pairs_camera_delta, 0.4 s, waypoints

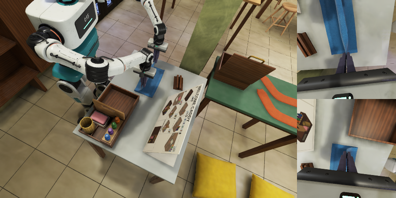R -34 -95 1046, -8 52 85, -93 -35 12, 4. L 51 -286 1169, -8 52 85, -93 -34 12, 4. Base. Camera 935, 10 -51 -86

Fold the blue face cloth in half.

R: position x=+29 y=+39 z=+39 rotation rx=-0.1 ry=+0.4 rz=-0.4 grip=-1 | L: position x=+28 y=+39 z=+40 rotation rx=+0.0 ry=+0.5 rz=-0.3 grip=-4 | base forward=+0 left=+0 turn_left=+0.0
